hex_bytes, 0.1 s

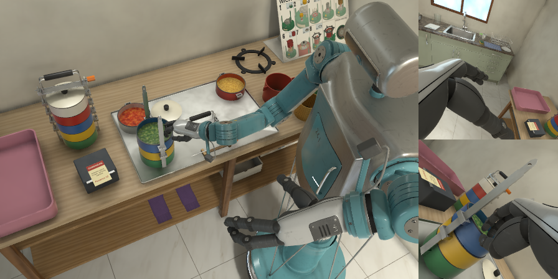R -87 991 822, -43 85 30, -82 -51 26, 10, tips 18 44 119, 23 70 125, 4 68 127. L 99 512 294, -53 54 66, 74 -10 67, 96, tips 15 12 123, 21 -106 124, 4 -106 125. Base. Camera 1137, 3 77 64, 100 -4 0

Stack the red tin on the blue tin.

78B83471B800800800AF27F57F38057FE7D87F9800800800800800800800800800000800800800800800800800800800800800800
